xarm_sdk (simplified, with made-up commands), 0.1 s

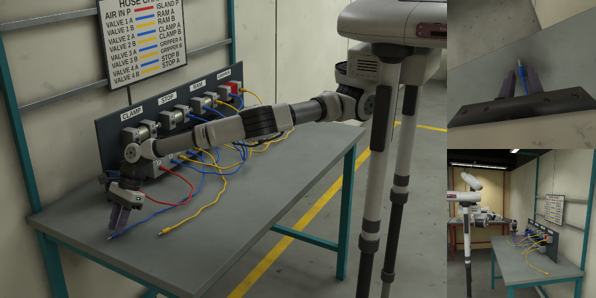R 728 559 30, 8 49 -87, 99 -16 0, 26. Base. Camera -190 1304 769, 53 -75 -41, -83 -56 -4
arm.set_servo_cartesian([727.9, 559.5, 29.5, -179.8, -29.5, 80.5])
arm.set_gripper_position(201)
base.move(0.0, 0.0, 0.0)

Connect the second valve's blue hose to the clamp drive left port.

arm.set_servo_cartesian([727.2, 560.1, 16.5, -179.4, -29.8, 80.6])
base.move(0.2, 0.1, 0.0)
